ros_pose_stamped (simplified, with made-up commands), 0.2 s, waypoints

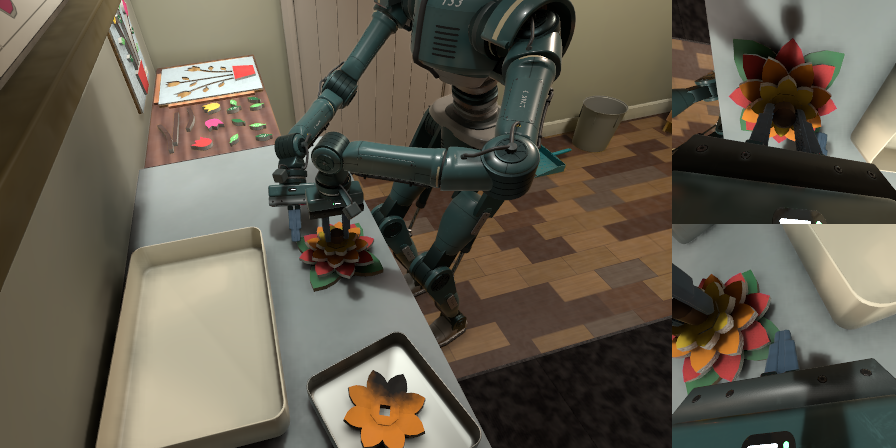R 554 142 27, 27 64 -72, 92 -39 1, 0. L 485 222 73, 0 -1 -100, 97 -25 0, 29. Base. Camera 737 822 702, -28 -68 -68, -90 43 -5
right_pose: {position: {x: 0.5544, y: 0.1422, z: 0.0275}, orientation: {x: -0.772, y: -0.515, z: -0.312, w: 0.204}}
right_gripper: {position: 0.0000}
left_pose: {position: {x: 0.4853, y: 0.2224, z: 0.0730}, orientation: {x: 0.789, y: 0.614, z: -0.003, w: 0.003}}
left_gripper: {position: 0.0286}
base: {forward: 0.0000, left: 0.0000, turn_left: 0.000}

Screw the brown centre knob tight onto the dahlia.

right_pose: {position: {x: 0.5544, y: 0.1422, z: 0.0226}, orientation: {x: -0.774, y: -0.516, z: -0.307, w: 0.201}}
right_gripper: {position: 0.0004}
left_pose: {position: {x: 0.4856, y: 0.2224, z: 0.0711}, orientation: {x: 0.911, y: 0.413, z: 0.000, w: 0.004}}
left_gripper: {position: 0.0257}
base: {forward: -0.0001, left: 0.0000, turn_left: 0.000}
